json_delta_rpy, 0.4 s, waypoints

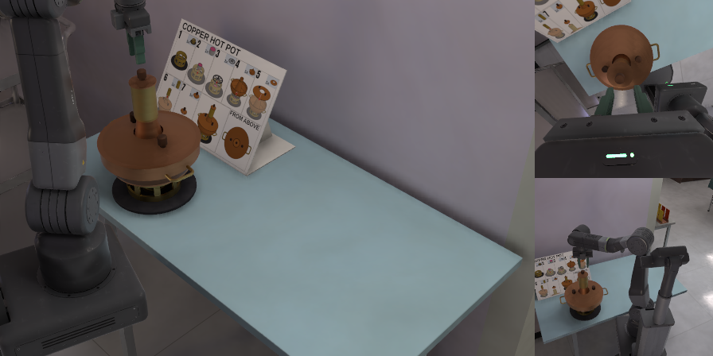R 332 313 404, 0 0 -100, 0 -100 0, 36. Base. Camera -101 -1224 1262, 35 71 -61, 89 -45 0

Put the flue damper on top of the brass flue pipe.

{"arm": {"position": {"x": -31.5, "y": -37.3, "z": 25.0}, "rotation": {"roll": -0.6, "pitch": -0.1, "yaw": 0.0}, "grip": 0.56}, "base": {"forward": -0.5, "left": 0.4, "turn_left": 0.0}}
